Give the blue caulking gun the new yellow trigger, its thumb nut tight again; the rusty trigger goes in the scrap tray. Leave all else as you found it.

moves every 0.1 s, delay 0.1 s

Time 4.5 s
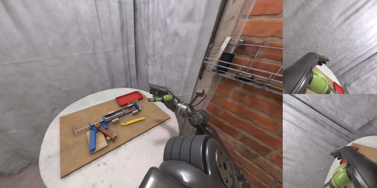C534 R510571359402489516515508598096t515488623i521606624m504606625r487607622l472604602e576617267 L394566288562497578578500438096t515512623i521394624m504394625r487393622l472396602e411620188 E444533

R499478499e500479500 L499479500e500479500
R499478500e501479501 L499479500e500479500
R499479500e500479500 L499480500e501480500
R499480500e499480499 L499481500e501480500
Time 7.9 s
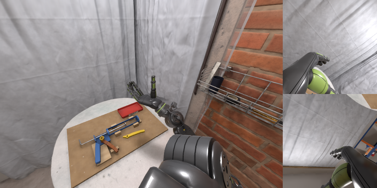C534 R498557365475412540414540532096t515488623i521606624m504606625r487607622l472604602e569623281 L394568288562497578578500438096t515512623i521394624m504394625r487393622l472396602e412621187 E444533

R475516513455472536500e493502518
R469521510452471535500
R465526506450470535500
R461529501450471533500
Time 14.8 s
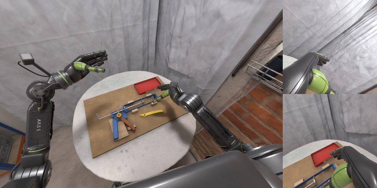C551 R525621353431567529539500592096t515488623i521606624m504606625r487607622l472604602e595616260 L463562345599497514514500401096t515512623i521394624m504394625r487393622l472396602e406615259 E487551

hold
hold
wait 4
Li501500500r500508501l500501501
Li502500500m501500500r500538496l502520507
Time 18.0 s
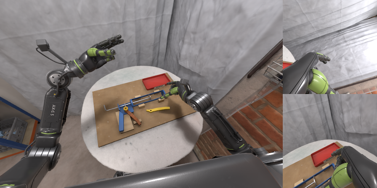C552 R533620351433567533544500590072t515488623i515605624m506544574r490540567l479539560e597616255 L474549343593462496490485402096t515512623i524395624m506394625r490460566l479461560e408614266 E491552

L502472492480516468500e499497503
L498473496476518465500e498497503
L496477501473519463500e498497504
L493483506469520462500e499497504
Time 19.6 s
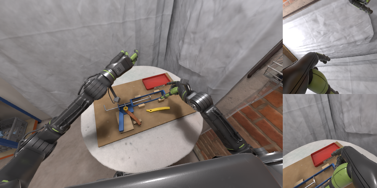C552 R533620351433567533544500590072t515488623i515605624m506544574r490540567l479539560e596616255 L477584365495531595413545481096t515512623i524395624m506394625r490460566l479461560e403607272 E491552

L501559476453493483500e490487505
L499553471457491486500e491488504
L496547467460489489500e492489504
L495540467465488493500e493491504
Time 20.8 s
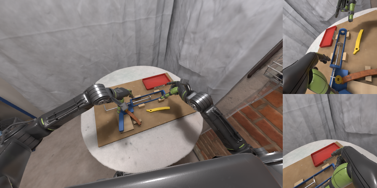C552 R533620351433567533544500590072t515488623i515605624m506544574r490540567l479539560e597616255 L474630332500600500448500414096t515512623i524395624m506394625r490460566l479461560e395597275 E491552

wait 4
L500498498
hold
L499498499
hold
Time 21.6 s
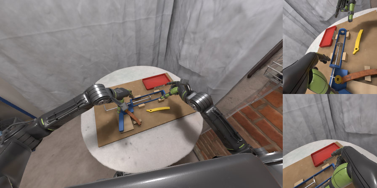C552 R533620351433567533544500590072t515488623i515605624m506544574r490540567l479539560e597616255 L474630332500600500448500414096t515512623i524395624m506394625r490460566l479461560e395597275 E491552

hold
Rt500503501i500494501 L499499499500512500500t500497501i500504501m500504500
Rt500512501i500483501 L499500498500526500500t500488501i500515501m500512500
Ri500484501 L499500498500538500500m500512500e486473508
Rt500513500i500487500 L499501498500545500500t500487500i500511500m500512500e487460517
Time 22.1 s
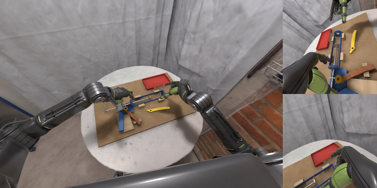C552 R533620351433567533544500590065t515491624i515598625m506544574r490540567l479539560e597616255 L473630332500600500433500425094t515509624i524400626m506398625r490460566l479461560e393594275 E491552

Rt500511500i500487500 L498501499500547500500t500489500i500510500m500512500e496466519
Rt500513500i500487500 L498502500500545500500t500487500i500512500m500512500
Rt500514500i500488500 L500503499500546500500t500486500i500511500m500512500
Rt500512500i500495500 L499504498501550500500t500497500i500499500m500501500
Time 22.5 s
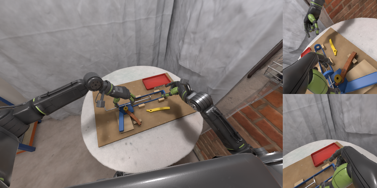C552 R533620351433567533544500590040t515507624i515580625m506544574r490540567l479539560e597616255 L473631332499600499402499483062t515493624i524416626m506414625r490460566l479461560e392582282 E491552

Rt500501500r500500499 L499506498501554500500t501482498i499507499m500508498r500500498l500500498
Rt501514498i502483497m500500499r500501498l500500499 L500507499500556500500t500497500i500503500m500504500r500500499l500499500
Rt500503500i500499500m500499500r500500499l500500499 L500509499500556500500r501500500l500500501e547489530
Rt500504500l500500501 L500510499501556501500r500500501l500500501e548486526
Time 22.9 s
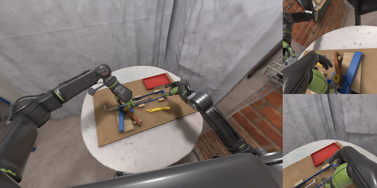C552 R533620351433567533544500590026t515517624i516572625m506544574r490540566l479539560e597616255 L473633331500600500418500557040t516478624i523424625m506423624r490460565l479461559e406582293 E491552

Rm500500501l500500501 L499510499501553501500e546489520
L499508499500544501500e539493513
L499506499500531501500e527496508
L499503499501516500500
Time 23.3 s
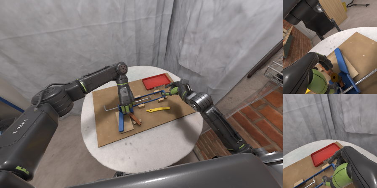C552 R533620351433567533544500590022t515521624i516573625m507544574r490540566l479539560e596616254 L472638331500600499479501598044t515483624i524424626m506423625r490460566l479461560e424577301 E491552

hold
hold
hold
L499503500t500492500i500509500m500508500
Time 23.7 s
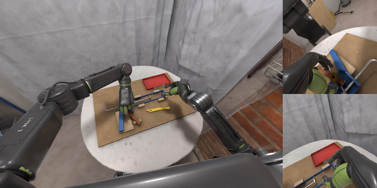C552 R533620351433567533544500590022t515521624i516573625m507544574r490540566l479539560e596616254 L472639331500600500493500600044t515483624i524424626m506423625r490460566l479461560e427577302 E491552

L498507502t500488500i500513500m500512500
L498508501t500488500i500513500m500512500
L498506500t500490500i500507500m500505500
L499504499t500501500i500505500m500505500
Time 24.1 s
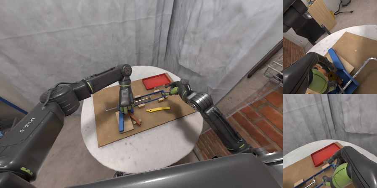C552 R533620351433567533544500590022t515521624i516573625m507544574r490540566l479539560e596616254 L472641332500600500493500600024t515473624i524435626m506434626r490460566l479461560e428578302 E491552

Lt501493498i499505498m500504498r500500499l500500499
Lt502483494i498509496m500509496r500500497l501500497
L499500499500499500500t503474490i498512495m500511494
L499500499500494500500t502475491m500511495r500500497
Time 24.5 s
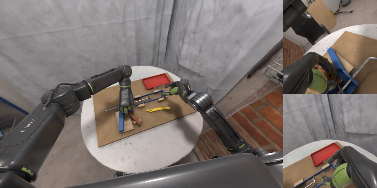C552 R533620351433567533544500590022t515521624i516573625m507544574r490540566l479539560e596616255 L472642332500600500493500600021t515473624i524438626m506436625r490460566l478461559e429578302 E491552

L499499499500487500500r500500497l501500497
L499499498500479500500m500512496
L499499498500470500500t503476492r500500497
L500499499500457499500t504476492r500500497l500500498e464508486
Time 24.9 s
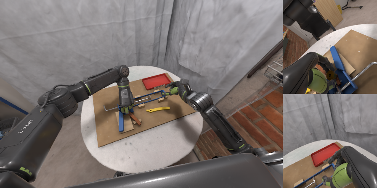C552 R533620351433567533544500590022t515521624i516573625m507544574r490540566l479539560e596616254 L472642332500600500475500597019t514471624i524438625m506436625r490460561l479461555e425580301 E491552

L500500499500447499500
L500499499500442499500i497512496r500499497l500500498
L500499499500442499500e452508469
L500499499500445499500
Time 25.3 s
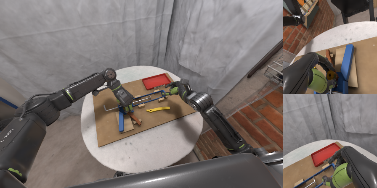C552 R533620351433567533544500590022t515521624i516573625m507544574r490540566l479539560e597616255 L472642332500600499417500555019t515471624i525438625m507435625r490460558l479461553e407584292 E491552

L500500499501448500500m499513495r499499499l500499499
L500499499501452500500
L500499498500454499500e485514477
L501499499500454499500r500498499l500499499e497534472
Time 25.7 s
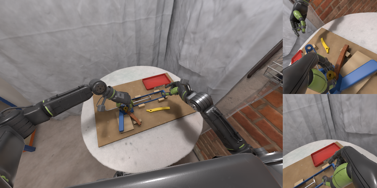C552 R533620351433567533544500590022t515521624i516573625m507544574r490540566l479539560e597616255 L472643332499600500402499481019t515471624i524438625m506436625r490459557l478460552e393585282 E491552

L500499499500453499500e507541473
L500500499500450499500
L500500500500447500500
L500500500499445500500
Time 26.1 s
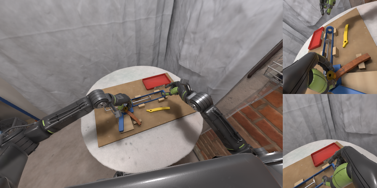C552 R533620351433567533544500590022t515521624i516573625m507544574r490540566l479539560e597616255 L473643332500600500437500422019t515471624i524438625m506436625r490457556l478459551e394599271 E491552

L500500500499442500500
L500499500500447500500
L500499500500458501500
L500500499499473501500e527508507
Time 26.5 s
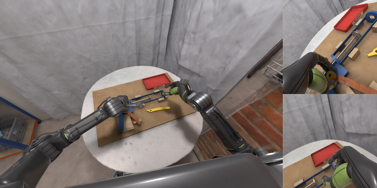C552 R533620351433567533544500590022t515521624i516573625m507544574r490540566l479539560e596616255 L473643332501600500512500401019t515471624i524438625m506436625r490457556l478459551e410612270 E491552

L499500499499488501500
hold
hold
L499499498500500500500
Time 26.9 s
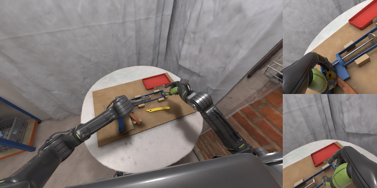C552 R533620351433567533544500590022t515521624i516573625m507544574r490540566l479539560e596616255 L473643332500600500536500407019t515471624i524438625m506436625r490457556l478459551e417614272 E491552

hold
L499500499500501500500t502488496i499506498m500506497
L499500499500504500500t500501500i500501500m500501500
L499499498500513500500t500502500i500498500m500498500
L500499498500526500500t500504500i500496500m500496500
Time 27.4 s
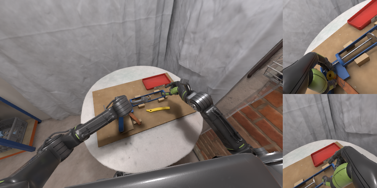C552 R533620351433567533544500590022t515521624i516573625m507544574r490540566l479539560e596616255 L472643332500600500531500405021t515473624i524437625m506435625r490457556l478459551e416614272 E491552

L500500498500540500500t499505500i500493500m500494500r500501502l500501501
L499499498500550500500i500493500m500495500r500503503l501502505e456474497
L499498498500554500500t500502500i500496500m500498500r500502506l500501504
L499498499500553500500r500501504
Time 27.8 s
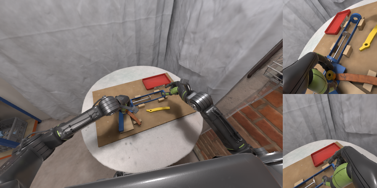C552 R533620351433567533544500590022t515521624i516573625m507544574r490540566l479539560e597616255 L473643332499600499480499402031t515477624i524431625m506430625r490459557l478460552e402607270 E491552

L499499499500551499500t500499500l500500502
L499498500500548499500r500500502
L499498500501546499500r500500502
L499498500501546499500r500500502l501500502
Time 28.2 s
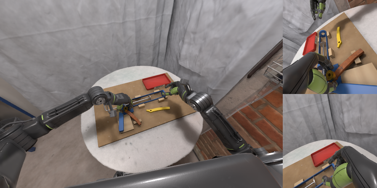C552 R533620351433567533544500590022t515521624i516573625m507544574r490540566l479539560e597616255 L472643332499600499413499450032t515477624i524429625m506430625r490460562l478461556e392595274 E491552

L499498500500547500500r500500502
L500498500500550500500r500500502
L500499500500554500500r500500502l500500502
L500499500500556500500r500500502
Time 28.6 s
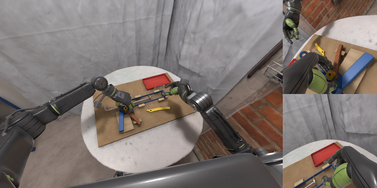C552 R533620351433567533544500590022t515521624i516573625m507544574r490540566l479539560e597616255 L472643332499600500402500519032t515476624i524429625m506430625r490460565l479461558e398590283 E491552

L500498499500558500500e546484534
L500498499500558501500e548479532
L499499500501557501500
L499499499500548501500
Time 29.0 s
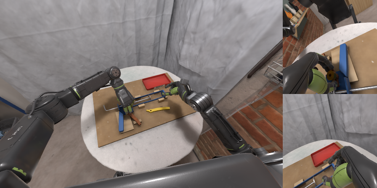C552 R533620351433567533544500590022t515521624i516573625m507544574r490540566l479539560e597616254 L472643332500600500441500581032t515476624i524429625m506430625r490460566l478461559e416583296 E491552

L499499499500537501500
L498499500500521501500
hold
hold
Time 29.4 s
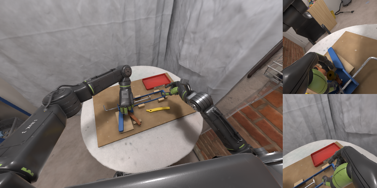C552 R533620351433567533544500590022t515521624i516573625m507544574r490540566l479539560e596616254 L472642332500600499493501600032t515476624i524429625m506430625r490460566l478461559e429580301 E491552

hold
Lt500496500i500505500m500504500
Lm500505500
L500499498t500496500i500505500
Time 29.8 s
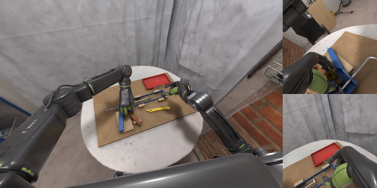C552 R533620351433567533544500590022t515521624i516573625m507544574r490540566l479539560e596616254 L472642332499600499493501600028t515475624i524432625m506431625r490460566l478461559e429580301 E491552

Lt500496500i500505500m500505500
Lt500499500i500501500m500501500
Lt501493498i499503499m500503498r500500498l501500499
Lt501487496i499505498m500505497r500500497l501500497
Lt501485496i499506498m500506497
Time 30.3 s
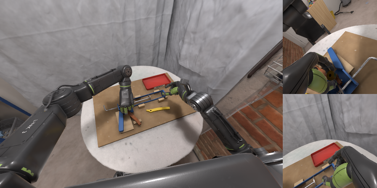C552 R533620351433567533544500590022t515521624i516573625m507544574r490540566l479539560e596616254 L472642332499600499492501600022t515472624i524436625m506435625r490460565l479461559e429580301 E491552

Li499506498m500507498r500500497
L500499499500493499500r500500497l500500498
L500499499500484499500l501500498e489500497
L499499498501469500500r500500497l501499498
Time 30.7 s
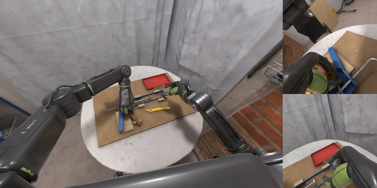C552 R533620351433567533544500590022t515521624i516573625m507544574r490540566l479539560e596616254 L472642332500600499485501599021t515471624i524436625m506435625r490460562l479461556e428580301 E491552

L499499498501454500500r500500497l500499498
L499499499500447499500
L499499499500446499500t501485496i499507499m500508497r500499497l500500498e454511476
L499499499500445499500l500499498
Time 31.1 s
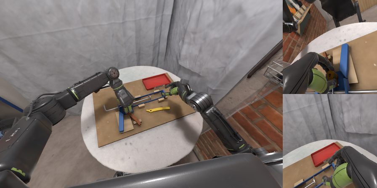C552 R533620351433567533544500590022t515521624i516573625m507544574r490540566l479539560e597616254 L472643332500600500427500569020t515471624i524436625m506435625r490460559l479460553e414584295 E491552

L499499499500445499500i499507498
L500499499500448499500r499499499
L500499499500452500500
L500499499500455500500
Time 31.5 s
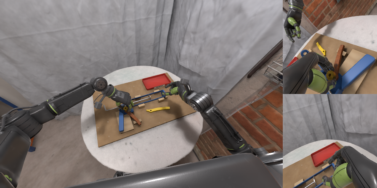C552 R533620351433567533544500590022t515521624i516573625m507544574r490540566l479539560e597616255 L472642332500600500400500497020t515471624i524437625m506435625r490459557l478459552e397588284 E491552

L500499499500456499500t502485496r500498499l500500499
L500499498500457499500
L500499498500456500500e503520486
L500499499500452500500
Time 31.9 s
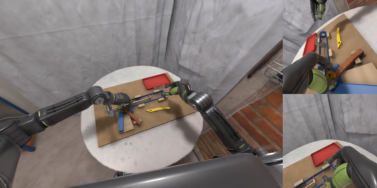C552 R533620351433567533544500590022t515521624i516573625m507544574r490540566l479539560e597616255 L472643332500600500417500444020t514471624i524437625m506434625r490457556l478459551e390590276 E491552

L501499500500449499500
L501499500500446500500
L500499500500444500500
L500499500500451500500
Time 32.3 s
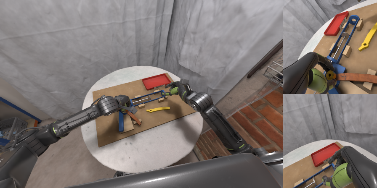C552 R533620351433567533544500590022t515521624i516573625m507544574r490540566l479539560e597616255 L473643332500600500476500403020t514471624i524437625m506434625r490457556l478459551e399603273 E491552

L500499500500460501500e538516509
L500499499499474501500
L500499499499489501500
hold
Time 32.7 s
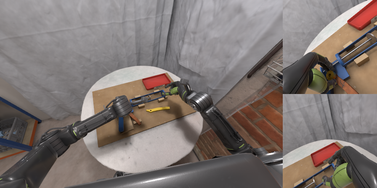C552 R533620351433567533544500590022t515521624i516573625m507544574r490540566l479539560e596616255 L473643332500600500535500406020t514471624i524437625m506434625r490457556l478459551e413610275 E491552

Lt504485496m499509497
Lt503486496i499506499
L499499499500501500500t501493498i499503499m500504498
L499499498500504500500t499500500i500500499m501500500
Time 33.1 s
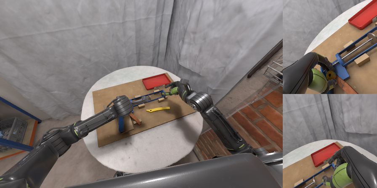C552 R533620351433567533544500590022t515521624i516573625m507544574r490540566l479539560e597616255 L473643332500600500535500407020t515471624i524437625m506435625r490457556l478459551e414610275 E491552

L499499498500514500500t499502500i500498500m501497500
L499499499500527500500t499504500i500496500m500495500
L499499499500541500500t499504500e462480495
L499499498500552500500m500498500
